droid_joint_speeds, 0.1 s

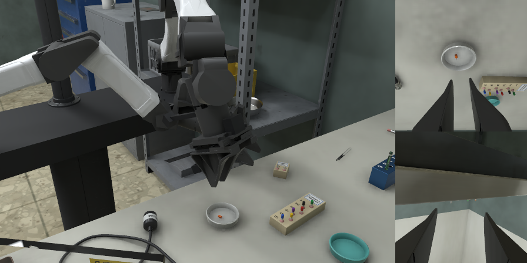R joints 64 73 66 -38 124 5, 440 276 30, 86 49 -16, -50 87 -2, 64. L joints 26 43 71 45 105 34, 518 97 83, 42 8 -91, -18 98 0, 22. Camera 926 -258 461, -71 54 -46, 61 80 0

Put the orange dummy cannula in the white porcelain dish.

[0.00, 0.00, 0.00, 0.00, 0.00, 0.00, 0.15, 0.04, -0.17, 0.02, 0.16, 0.01, 0.04, 0.70]
